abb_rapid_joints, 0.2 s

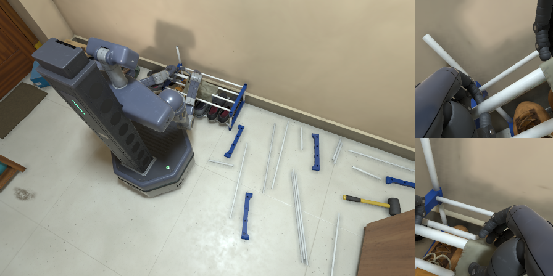R joints -19 26 3 70 16 -52 19, 584 26 260, -1 50 -87, 100 2 1, 39, tips 15 20 124, 21 74 125, 4 74 125, -12 74 122, -28 75 109. L joints 51 29 -88 84 -20 -43 62, 584 151 245, 39 0 -92, -92 -6 -39, 2, tips 18 -34 106, 19 -57 108, 6 -45 63, -10 -43 56, -22 -42 51. Torso joints 41. Base. Camera -406 -697 1586, 40 26 -88, 46 -89 -5
T_ROB_R: MoveAbsJ [-18.5,25.6,2.8,70.1,16.2,-51.8,19.4], vmax, fine, tool0;
T_ROB_R: g_MoveTo 39.1;
T_ROB_R: Set_thumb [15.2,19.7,124.0];
T_ROB_R: Set_index [20.6,74.1,124.9];
T_ROB_R: Set_middle [3.7,73.5,124.9];
T_ROB_R: Set_ring [-12.4,74.1,121.8];
T_ROB_R: Set_little [-27.8,75.5,109.2];
T_ROB_L: MoveAbsJ [51.2,29.2,-88.4,83.9,-20.1,-43.1,62.3], vmax, fine, tool0;
T_ROB_L: g_MoveTo 1.8;
T_ROB_L: Set_thumb [17.8,-34.0,105.7];
T_ROB_L: Set_index [18.7,-56.9,107.6];
T_ROB_L: Set_middle [6.3,-44.7,62.5];
T_ROB_L: Set_ring [-9.9,-43.0,56.3];
T_ROB_L: Set_little [-21.7,-41.6,51.3];
Set_torso [41.4];
Set_base [0.0,0.0,0.0];

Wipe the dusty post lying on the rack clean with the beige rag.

T_ROB_R: g_MoveTo 32.8;
T_ROB_R: Set_thumb [15.2,23.0,124.0];
T_ROB_R: Set_index [20.6,70.2,124.9];
T_ROB_R: Set_middle [3.7,69.6,124.9];
T_ROB_R: Set_ring [-12.4,69.2,121.8];
T_ROB_R: Set_little [-27.8,70.6,109.2];
T_ROB_L: g_MoveTo 0.0;
T_ROB_L: Set_thumb [20.4,-52.1,95.7];
T_ROB_L: Set_index [22.5,-38.0,94.6];
T_ROB_L: Set_ring [-10.1,-43.2,56.1];
T_ROB_L: Set_little [-21.0,-40.7,52.0];
Set_base [0.1,0.0,0.0];
